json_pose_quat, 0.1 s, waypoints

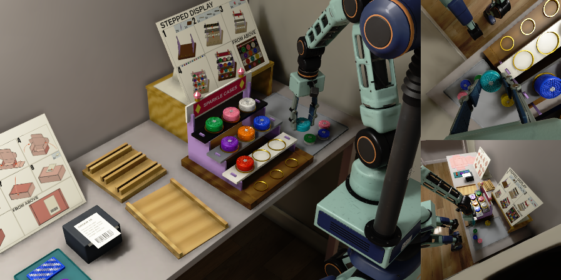R 398 -175 121, 0 0 -100, 39 92 0, 54. Base. Camera -464 1112 1206, 56 -56 -61, -71 -70 -1
{"arm": {"position": [0.398, -0.175, 0.121], "rotation": [0.002, 0.197, 0.980, -0.002], "gripper": 0.054}, "base": [0.000, 0.000, 0.000]}

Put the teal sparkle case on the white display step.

{"arm": {"position": [0.395, -0.122, 0.123], "rotation": [-0.002, 0.089, 0.996, 0.001], "gripper": 0.051}, "base": [-0.001, 0.000, 0.000]}
